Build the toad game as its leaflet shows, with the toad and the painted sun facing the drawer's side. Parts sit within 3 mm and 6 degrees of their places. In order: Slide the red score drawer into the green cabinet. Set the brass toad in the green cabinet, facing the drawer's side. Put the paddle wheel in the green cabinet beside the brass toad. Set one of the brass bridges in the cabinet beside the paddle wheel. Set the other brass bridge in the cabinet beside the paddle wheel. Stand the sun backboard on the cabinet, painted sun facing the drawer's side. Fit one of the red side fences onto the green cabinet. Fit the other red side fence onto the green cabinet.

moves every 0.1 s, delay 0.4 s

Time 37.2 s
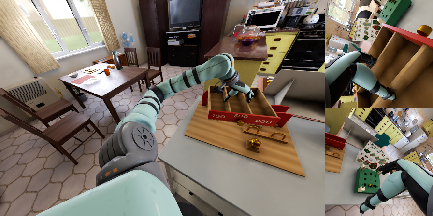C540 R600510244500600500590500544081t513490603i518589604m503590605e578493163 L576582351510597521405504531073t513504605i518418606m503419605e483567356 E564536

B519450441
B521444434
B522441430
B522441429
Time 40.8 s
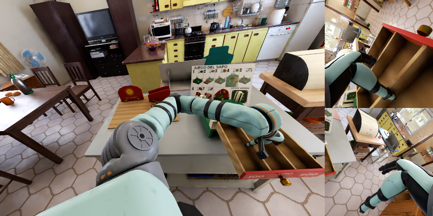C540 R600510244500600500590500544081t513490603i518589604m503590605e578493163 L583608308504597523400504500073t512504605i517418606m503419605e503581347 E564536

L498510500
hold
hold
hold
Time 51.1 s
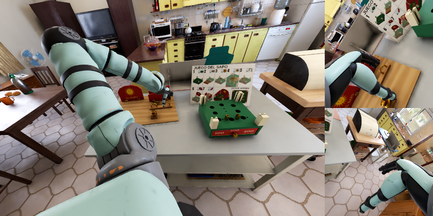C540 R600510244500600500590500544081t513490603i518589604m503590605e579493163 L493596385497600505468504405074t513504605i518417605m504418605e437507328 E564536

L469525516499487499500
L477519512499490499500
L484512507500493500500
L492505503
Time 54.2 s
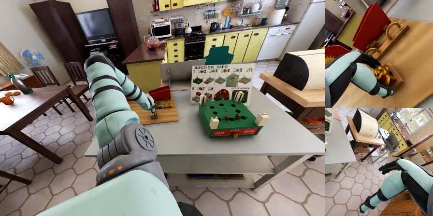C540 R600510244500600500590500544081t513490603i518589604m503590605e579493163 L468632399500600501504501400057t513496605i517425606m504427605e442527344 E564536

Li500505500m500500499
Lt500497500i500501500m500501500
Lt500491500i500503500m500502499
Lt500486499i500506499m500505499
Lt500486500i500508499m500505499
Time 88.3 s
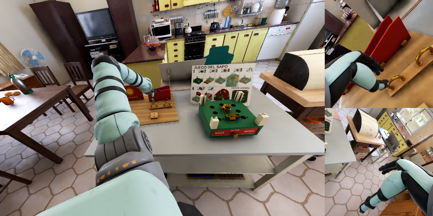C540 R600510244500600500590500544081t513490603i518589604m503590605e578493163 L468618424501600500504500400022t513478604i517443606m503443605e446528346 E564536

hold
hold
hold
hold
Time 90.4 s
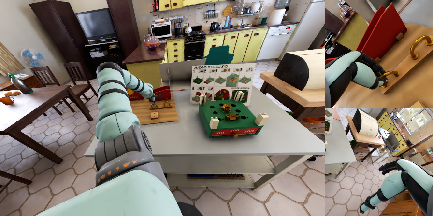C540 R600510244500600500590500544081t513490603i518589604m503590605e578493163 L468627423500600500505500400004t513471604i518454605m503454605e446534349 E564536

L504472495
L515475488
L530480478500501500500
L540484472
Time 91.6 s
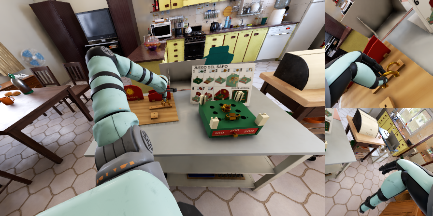C540 R600510244500600500590500544081t513490603i518589604m503590605e578493163 L497608403500600502503502400003t513471604i518455605m503454605e447522344 E564536

L545492468
L545492469501501500500e528542517
L546492469
L546492468501501500500
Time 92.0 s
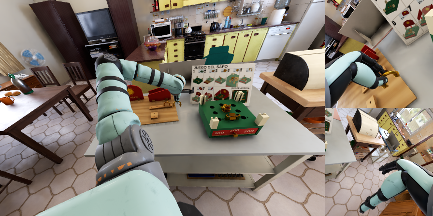C540 R600510244500600500590500544081t513490603i518589604m503590605e578493163 L517604390500600504502504400003t513471604i518455605m503454605e450535350 E564536

L545492468502501500500
L545492468
L545491468501501500500
L541493471501501500500
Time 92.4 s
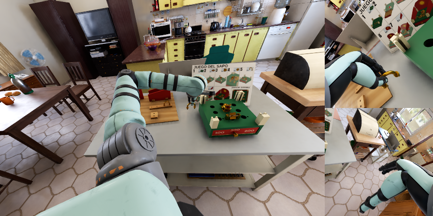C540 R600509243500600500590500544081t513490603i518589604m503590605e578493163 L537600377500600504501504400003t513471604i518455605m503454605e465551357 E564536

L534496475
L522503483
L509511492
L500512498501500499500
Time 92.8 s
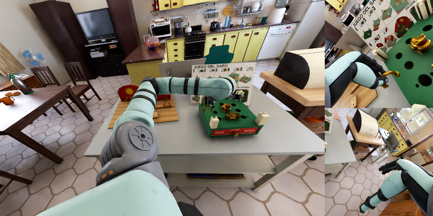C540 R600509243500600500590500544081t513490603i518589604m503590605e578493163 L557598363500600506500506400003t513471604i518455605m503454605e487558356 E564536

hold
hold
hold
hold
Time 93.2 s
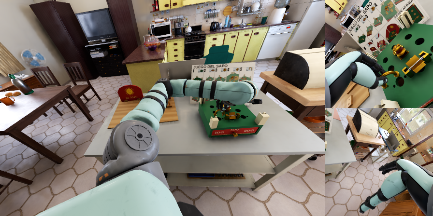C540 R599509243500600500590500544081t513490603i518589604m503590605e577493163 L565601358500600507500507400003t513471604i518455605m503454605e494561355 E564536

L502500500497501500500
L503502502495501500500
L503502503495501500500
L503503502495501500500
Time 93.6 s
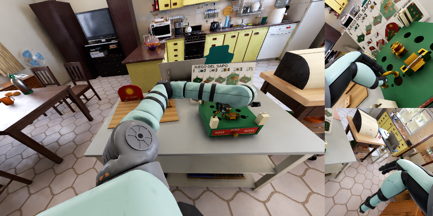C540 R599509243500600500590500544081t513490603i518589604m503590605e578493163 L565602358500600507500507400003t513471604i518455605m503454605e494561355 E564536

L502503501496501500500
L500503500i499506498m501503500
hold
hold
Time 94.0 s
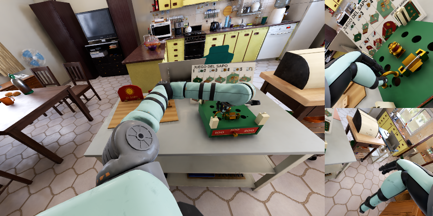C540 R599509243500600500590500544081t513490603i518589604m503590605e578493163 L566603359500600502499502400003t513471604i518455605m503454605e493562355 E564536

hold
L499498499
L498498500
hold
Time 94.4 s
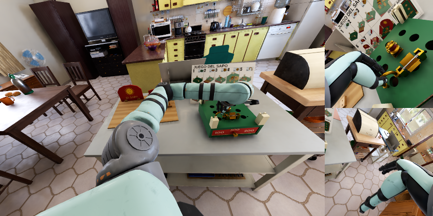C540 R599509243500600500590500544081t513490603i518589604m503590605e577493163 L567605359500600498498498400003t513471604i518455605m504454606e493564355 E564536

hold
L499498499
hold
hold
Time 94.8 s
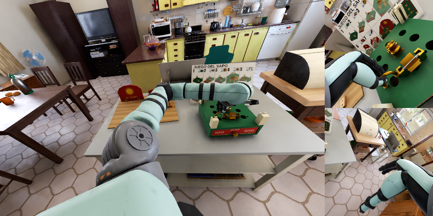C540 R599509243500600500590500544081t513490603i518589604m503590605e577493163 L567605360500600498498498400003t513471604i518455605m504454606e493564355 E564536

L500497498502500501500
L500497498503499503500
L500498498503499504500
L500498498503500503500
L500498498
L500498498501500500500
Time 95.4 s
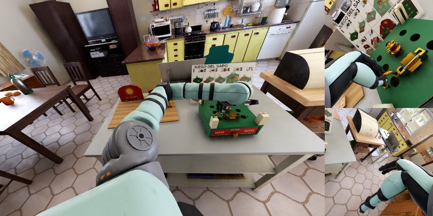C540 R599509243500600500590500544081t513490603i518589604m503590605e578493163 L567605360500600499498499400003t513471604i518455605m504454606e493564355 E564536

hold
hold
L499498499
L498499499
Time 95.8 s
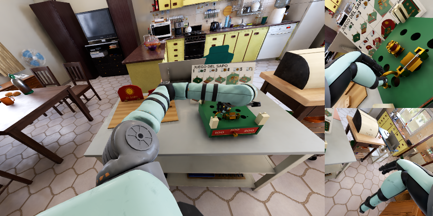C540 R599509243500600500590500544081t513490603i518589604m503590605e577493163 L567605359495600503498503400003t513471604i518455605m504454606e496563354 E564536

L499500499m500504498
L499501499
L499501499
L499501499
hold
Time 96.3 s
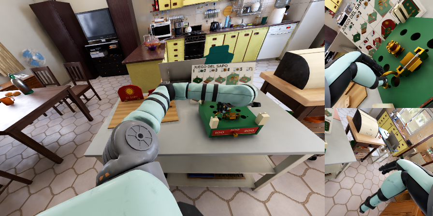C540 R599509243500600500590500544081t513490603i518589604m503590605e577493163 L567605359495600503499503400003t513471604i518455605m504454606e496563354 E564536

hold
hold
L500501499500500501500
L500504499e504508496
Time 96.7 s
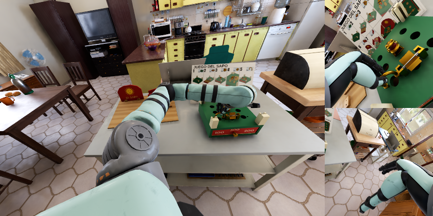C540 R599509243500600500590500544081t513490603i518589604m503590605e577493163 L567606359495600503499503400003t513471604i518455605m504455606e496564354 E564536

L500504499500500501500
L500503499
L499502498
hold
hold
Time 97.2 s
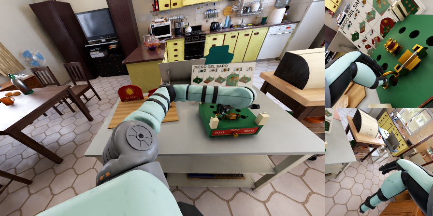C540 R600510244500600500590500545081t513490603i518589604m503590605e578493163 L567609360494600503499503400003t513471604i518455605m504455606e496566353 E564536

L500499499t501494498i499504498m500503498
Lt500498499i500501499m500501499
Lt500501500i500499500m500499500
L499498499t500501500i500498500m500498500
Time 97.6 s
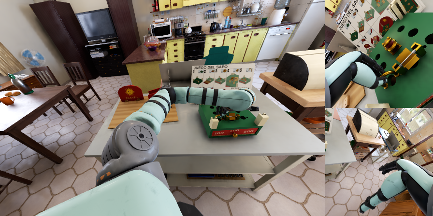C540 R600510244500600500590500544081t513490603i518589604m503590605e578493163 L567610360494600503499503400003t513471604i518455605m504455606e497567353 E564536

Lt500502500i500498500m500498500
Lt500502500i500497500m500497500
Lt500506500i500493500m500493500
Lt500506500i500491500m500491500
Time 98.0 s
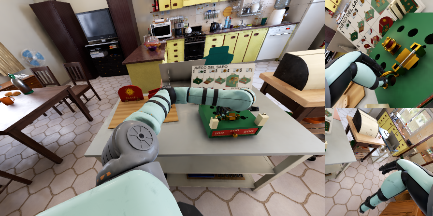C540 R600510244500600500590500544081t513490603i518589604m503590605e578493163 L568610360494600503498503400005t513472604i518454605m504454605e497567353 E564536

Lt500504500
hold
L499497499
L499488499
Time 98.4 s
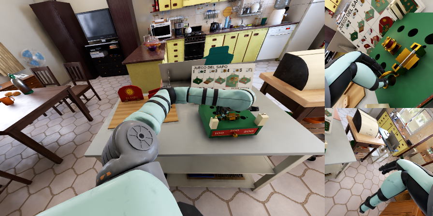C540 R600510244500600500590500544081t513490603i518589604m503590605e578493163 L567610360494600503499503400014t513476604i518449605m504449605e497567353 E564536

L499478499
L500476498
L500480499
L499488499
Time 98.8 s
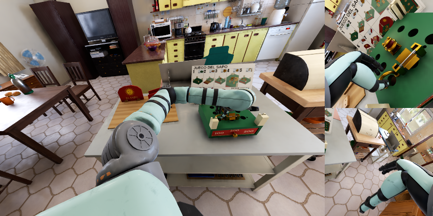C540 R600510244500600500590500544081t513490603i518589604m503590605e578493163 L567608360494600503499503400022t513478604i518444605m504444605e497566353 E564536

L499495499
hold
hold
L489498508
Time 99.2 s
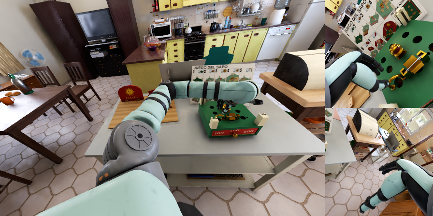C540 R600510244500600500590500544081t513490603i518589604m503590605e578493163 L568601360494600503499503400022t513478604i518444605m504444605e497562354 E564536

L477498518
L468498526
L462498532499499499500e459498506
L460498534
L460498534500499499500
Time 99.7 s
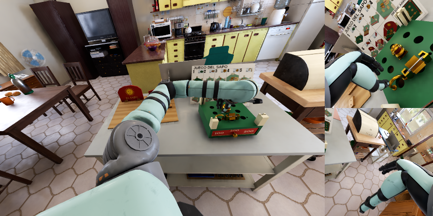C540 R600510244500600500590500544081t513490603i518589604m503590605e578493163 L564601362494600503498503400022t513478604i518444605m504444605e491560356 E564536

L460498534500499499500
L460498534500499499500
L460498533500499499500
L460498533500498499500
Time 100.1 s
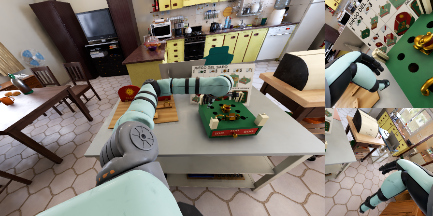C540 R600510244500600500590500544081t513490603i518589604m503590605e578493163 L551601374495600502499502400022t513478604i518444605m504444605e478559357 E564536

L460500534
L460504534500499499500
L461508532500499499500
L462512531500499499500
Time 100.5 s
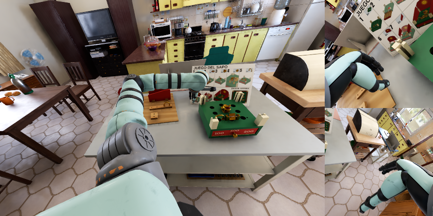C540 R600510244500600500590500544081t513490603i518589604m503590605e578493163 L531601392497600501501501400022t513478604i518444605m504444605e457547355 E564536

L463517531500499499500
L465520530500499499500
L467521527500499499500
L471520523500499499500
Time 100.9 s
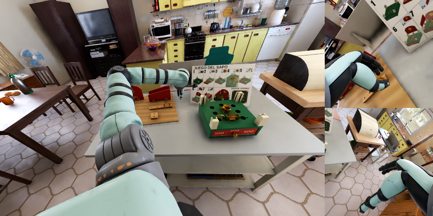C540 R600510244500600500590500544081t513490603i518589604m503590605e579493163 L516604405498600501502501400022t513478604i518444605m504444605e451539352 E564536

L478515517
L485509511
L492504504
L498500500
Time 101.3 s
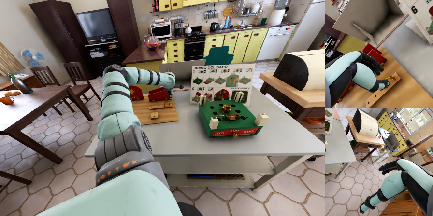C540 R600510244500600500590500544081t513490603i518589604m503590605e579493163 L501613419499600500503500400022t513478604i518444605m504444605e449539351 E564536

hold
hold
L500506498
L500514497500499499500
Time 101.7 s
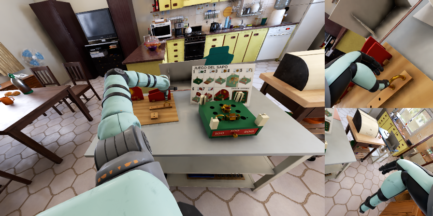C540 R600510244500600500590500544081t513490603i518589604m503590605e579493163 L494618425500600500504500400022t513478604i518444605m504444605e449542351 E564536

L500515498
L500514498
L500511498
L500508498
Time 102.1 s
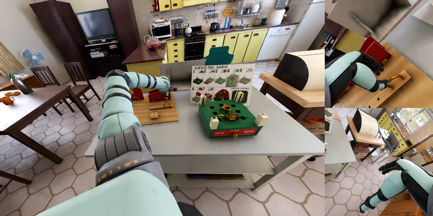C540 R600510244500600500590500544081t513490603i518589604m503590605e579493163 L494620425500600500504500400022t513478604i518444605m504444605e449543352 E564536

hold
L499499499
hold
hold
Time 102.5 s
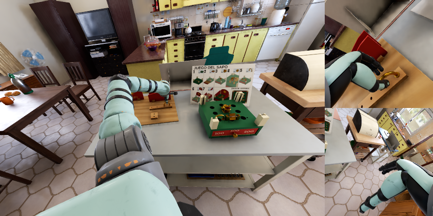C540 R600510244500600500590500544081t513490603i518589604m503590605e579493163 L494627424500600500505500400022t513478604i518444605m504444605e449549352 E564536

Lt500498501i500501501m500503500
Lt500496501i500503501m500505500
Lt500495500i500504500m500505500
Lt500494500i500506500m500505500
Lt500494500i500506500m500505500
Li500505500m500505500
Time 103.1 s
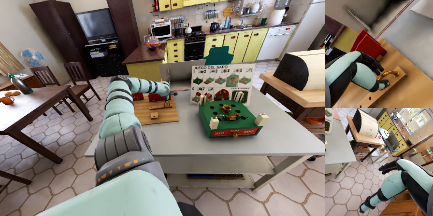C540 R600510244500600500590500544081t513490603i518589604m503590605e579493163 L494628424500600500505500400022t513478604i518443605m504444605e449549353 E564536

Lt500495500i500506500m500506500
Lt500494500i500506500m500502500
Lt500499499i500507499m500500499
Lt500494498i500503498m500502498
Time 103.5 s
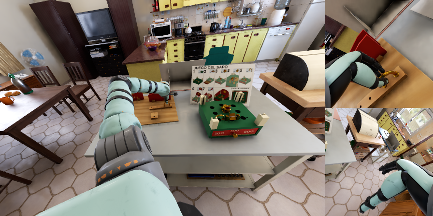C540 R600510244500600500590500544081t513490603i518589604m503590605e579493163 L494628424500600500505500400010t513472605i518449606m504450606e449549353 E564536

Lt500490496i499505497m500504498
Lt501487495i499505497
Lt501488496m500504499
Li500507498
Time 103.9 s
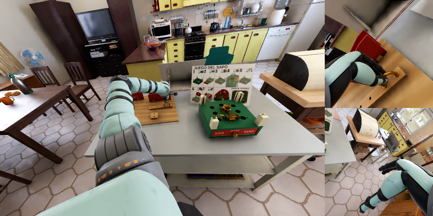C540 R600510244500600500590500544081t513490603i518589604m503590605e579493163 L494627424500600500505500400005t513470606i518453607m504452606e449549353 E564536

L500496498t501490497m500505498
L500487498
L500476498501501500500
L501471497
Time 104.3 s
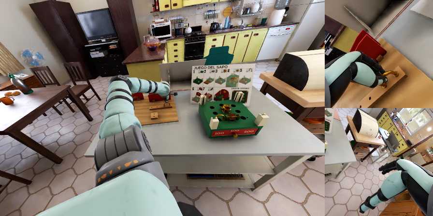C540 R600510244500600500590500544081t513490603i518589604m503590605e579493163 L494628424500600500505500400003t513469604i517453605m503453606e449549352 E564536

L506469495
L517466488
L527464481
L532462478
